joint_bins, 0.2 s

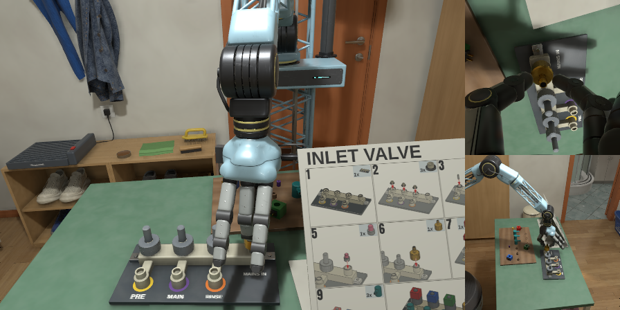R joints 5 51 -2 81 2 43 3, 859 -85 97, 7 -1 -100, 98 -18 7, 28, tips 0 -26 175, 30 118 163, 0 25 178, -30 116 164. Torso joints 555. Base. Camera 1335 -63 458, -90 -10 -42, -9 99 -6

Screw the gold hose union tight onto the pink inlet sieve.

131 129 131 126 126 131 120 48 128 128 128 128 130 127 128 128 128 128 130 126 128 128 128 128
